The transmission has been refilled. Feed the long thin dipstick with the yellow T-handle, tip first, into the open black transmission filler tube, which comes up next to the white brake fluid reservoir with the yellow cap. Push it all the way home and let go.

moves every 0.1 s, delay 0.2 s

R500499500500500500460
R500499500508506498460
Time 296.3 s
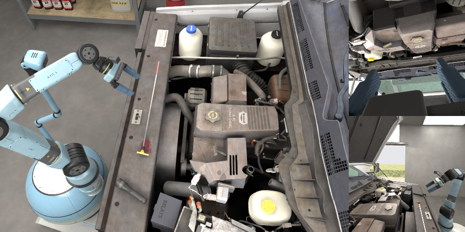C556 R459732445576562482519505598094e330713385

R500499500520516495460
R499498500531525493460
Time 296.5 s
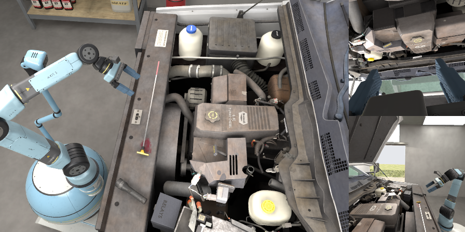C556 R459732445576562482520504598086e331713385

R499498500537530491460
R499499500540533490460
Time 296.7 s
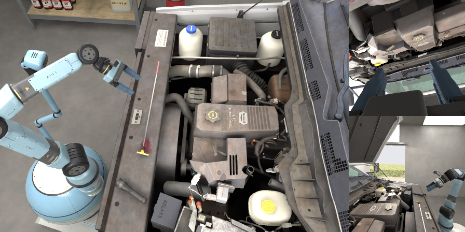C556 R459732445576562482533486593068e329713386

R500499501541534490467
R500499500541533491500
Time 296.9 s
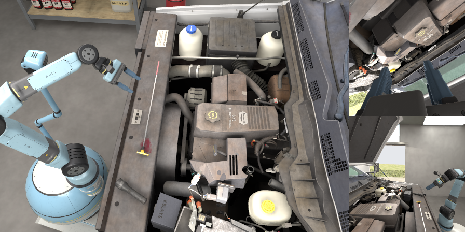C556 R459732445576562482551459575050e326713389

R500499500541533491500
R499499500541533490500
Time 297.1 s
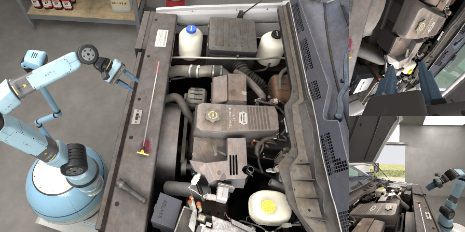C556 R459732445576562482562436545032e323714394

R500499500541534490500
R499498500539532491500
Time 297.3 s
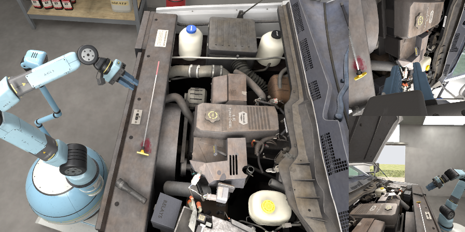C556 R459732445576562482564424509022e321715399

R500499500535528492500
R498505493527521494500
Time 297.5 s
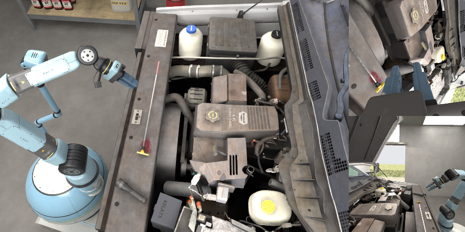C556 R459732445576562482556423471022e318716405

R497516482520514497500
R495524472516510498500
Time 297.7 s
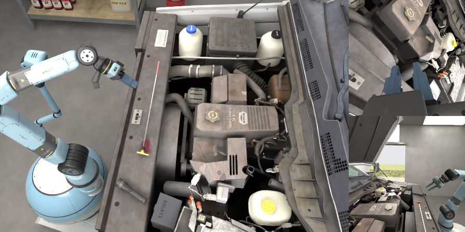C556 R459733445576562482544430443022e315718410

R495529468516509499500
R495530467517509500500
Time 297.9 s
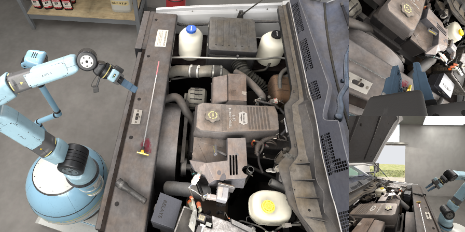C556 R458737440576563484537438431022e312719412

R495530467517509500500
R495529468516510500500
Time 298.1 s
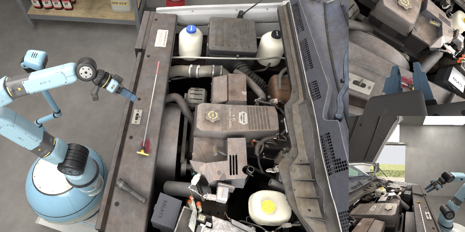C556 R457743433575564486532447422022e308721411

R495529469516510500500
R496529470516510501500
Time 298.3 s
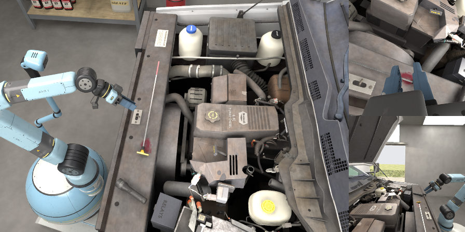C556 R456750427575566490526457414022e305723410

R496529471516510501500
R497529472516511501500
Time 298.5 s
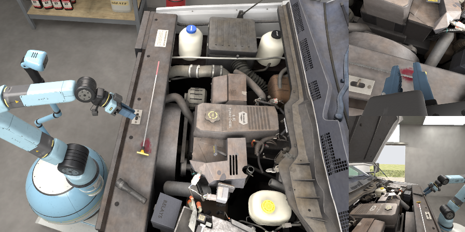C556 R455756420574567492519467407022e303724410

R497528473516511501500
R498528474516511502500
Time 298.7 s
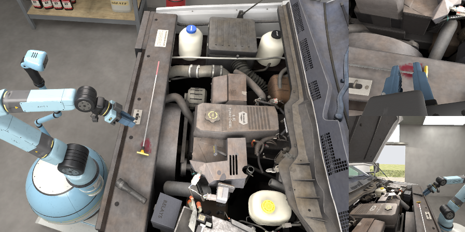C556 R455763414573568495513479403022e302725409

R498528476516511502500
R499528478516511502500
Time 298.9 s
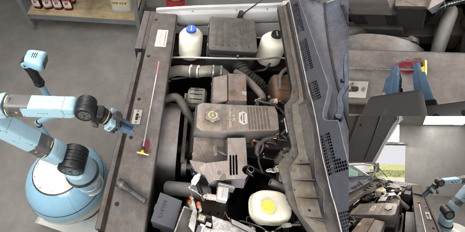C556 R454769408572569497505491401022e301725408

R500526481516510502500
R502524484514510502500
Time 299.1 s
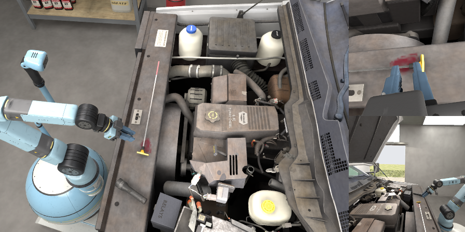C556 R454775403571571500497503400022e302725407

R502522488513509502500
R503518492511508502500
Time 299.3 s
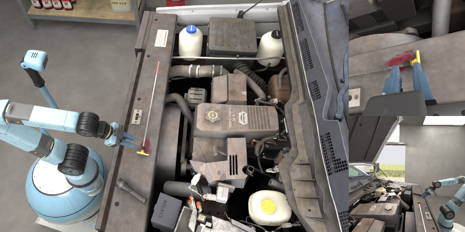C556 R454781400570572503489514402022e303724406

R503514496509507502500
R503509499506505502500
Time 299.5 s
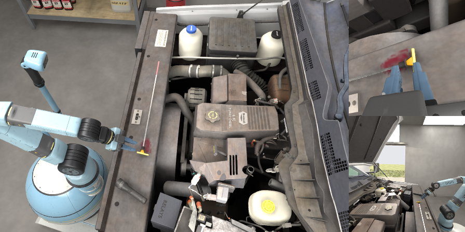C556 R455785397569572505483523404022e305723405

R501504500503502501500
hold
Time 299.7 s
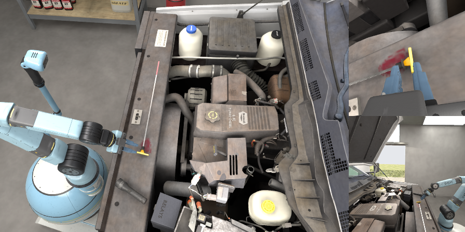C556 R456788397568573506478528407022e307722405

hold
hold
